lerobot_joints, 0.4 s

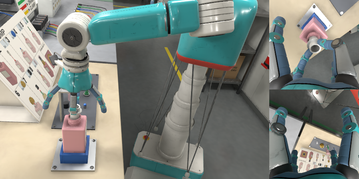R joints 103 26 -54 109 -70 104 -161, 279 -8 359, 0 0 -100, 0 100 0, 126, tips 0 -73 123, 72 0 123, 0 72 123, -72 0 123. L joints 62 105 -80 81 -70 73 -83, 353 663 190, 2 0 -100, 32 -95 0, 18, tips 0 18 123, 75 0 122, 0 -13 120, -75 0 122. Torso joints 469. Base. Camera 136 1101 591, 12 -82 -56, -96 -24 14
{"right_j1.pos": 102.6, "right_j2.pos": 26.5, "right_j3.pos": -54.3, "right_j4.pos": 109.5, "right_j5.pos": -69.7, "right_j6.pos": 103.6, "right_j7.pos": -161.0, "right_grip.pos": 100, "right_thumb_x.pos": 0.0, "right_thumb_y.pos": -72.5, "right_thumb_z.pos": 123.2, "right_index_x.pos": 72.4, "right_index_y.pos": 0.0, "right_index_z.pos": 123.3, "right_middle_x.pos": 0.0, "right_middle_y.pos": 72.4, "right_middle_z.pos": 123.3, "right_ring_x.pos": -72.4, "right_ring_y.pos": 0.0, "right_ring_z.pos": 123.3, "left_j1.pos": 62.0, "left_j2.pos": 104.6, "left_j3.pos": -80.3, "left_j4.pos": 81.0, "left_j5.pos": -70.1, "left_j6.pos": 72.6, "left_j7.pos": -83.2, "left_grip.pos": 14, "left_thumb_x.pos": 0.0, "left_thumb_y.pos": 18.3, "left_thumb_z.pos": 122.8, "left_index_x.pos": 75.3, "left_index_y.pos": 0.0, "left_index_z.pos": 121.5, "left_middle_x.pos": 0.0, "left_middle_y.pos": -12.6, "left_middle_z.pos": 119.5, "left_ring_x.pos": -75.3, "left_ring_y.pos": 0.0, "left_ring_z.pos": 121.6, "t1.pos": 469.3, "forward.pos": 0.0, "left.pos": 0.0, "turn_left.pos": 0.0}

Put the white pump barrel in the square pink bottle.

{"right_j1.pos": 102.7, "right_j2.pos": 26.4, "right_j3.pos": -54.3, "right_j4.pos": 109.3, "right_j5.pos": -69.7, "right_j6.pos": 103.7, "right_j7.pos": -161.1, "right_grip.pos": 100, "right_thumb_x.pos": 0.0, "right_thumb_y.pos": -72.5, "right_thumb_z.pos": 123.2, "right_index_x.pos": 72.3, "right_index_y.pos": 0.0, "right_index_z.pos": 123.3, "right_middle_x.pos": 0.0, "right_middle_y.pos": 72.3, "right_middle_z.pos": 123.3, "right_ring_x.pos": -72.3, "right_ring_y.pos": 0.0, "right_ring_z.pos": 123.3, "left_j1.pos": 62.4, "left_j2.pos": 104.3, "left_j3.pos": -79.7, "left_j4.pos": 80.5, "left_j5.pos": -70.4, "left_j6.pos": 74.2, "left_j7.pos": -83.2, "left_grip.pos": 3, "left_thumb_x.pos": 0.0, "left_thumb_y.pos": 10.4, "left_thumb_z.pos": 119.8, "left_index_x.pos": 74.9, "left_index_y.pos": 0.0, "left_index_z.pos": 121.7, "left_middle_x.pos": 0.0, "left_middle_y.pos": -5.9, "left_middle_z.pos": 118.8, "left_ring_x.pos": -75.0, "left_ring_y.pos": 0.0, "left_ring_z.pos": 121.7, "t1.pos": 469.0, "forward.pos": -0.1, "left.pos": 0.0, "turn_left.pos": 0.0}
